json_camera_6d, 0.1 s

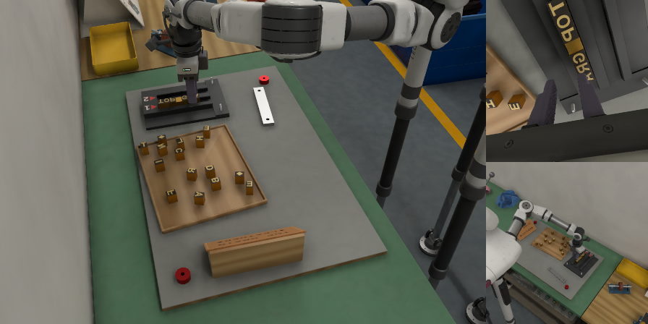R -125 -169 1203, 3 72 69, -3 -69 72, 28. Base. Camera 772, -3 -73 -68
{"arm": {"position": [-0.125, -0.169, 1.203], "rotation": [-0.999, 0.040, -0.003, -0.030, -0.691, 0.722], "gripper": 0.028}, "base": [0.000, 0.000, 0.000]}

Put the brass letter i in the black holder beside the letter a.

{"arm": {"position": [-0.141, -0.132, 1.164], "rotation": [-0.960, -0.179, 0.216, 0.280, -0.668, 0.689], "gripper": 0.028}, "base": [0.000, 0.000, 0.000]}
